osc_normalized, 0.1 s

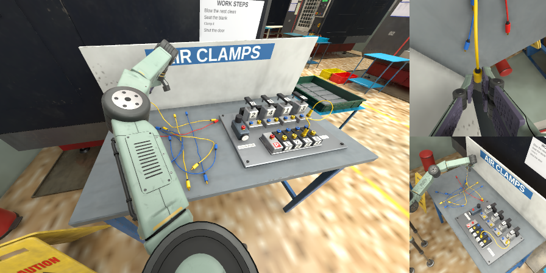R 880 254 162, 1 62 -78, -90 34 27, 13. Base. Head -4 44. Camera 238 -6 493, 72 -5 -69, -7 -100 0

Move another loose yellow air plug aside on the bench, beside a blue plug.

[0.083, 0.023, -0.102, -0.002, -0.007, -0.072, 1.00, 0.000, 0.000, 0.000, 0.000, 0.000]
